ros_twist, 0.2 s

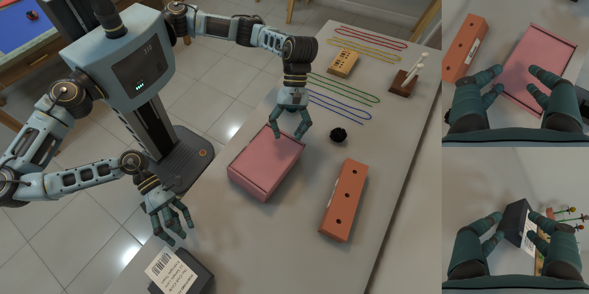R 540 -325 90, 88 -27 -40, 21 -53 82, 40, tips 19 -28 131, 19 28 131, -19 28 131, -19 -28 131. L 633 64 150, 30 -54 -79, -90 -44 -4, 40, tips 18 28 131, 19 -28 131, -19 -28 131, -19 28 131. Base. Camera 719 -317 688, -35 37 -86, 80 59 -7

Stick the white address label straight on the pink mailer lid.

right_twist: {linear: {x: -0.030, y: -0.034, z: -0.006}, angular: {x: -0.28, y: -0.10, z: 0.22}}
right_gripper: {position: 0.040}
right_thumb: {thumb_x: 0.000, thumb_y: 0.000, thumb_z: 0.000}
right_index: {index_x: 0.000, index_y: 0.000, index_z: 0.000}
right_middle: {middle_x: 0.000, middle_y: 0.000, middle_z: 0.000}
right_ring: {ring_x: 0.000, ring_y: 0.000, ring_z: 0.000}
left_twist: {linear: {x: 0.023, y: 0.016, z: 0.006}, angular: {x: -0.11, y: 0.04, z: 0.07}}
left_gripper: {position: 0.040}
left_thumb: {thumb_x: 0.000, thumb_y: 0.000, thumb_z: 0.000}
left_index: {index_x: 0.000, index_y: 0.000, index_z: 0.000}
left_middle: {middle_x: 0.000, middle_y: 0.000, middle_z: 0.000}
left_ring: {ring_x: 0.000, ring_y: 0.000, ring_z: 0.000}
cmd_vel: {linear: {x: 0.000, y: 0.000}, angular: {z: 0.00}}
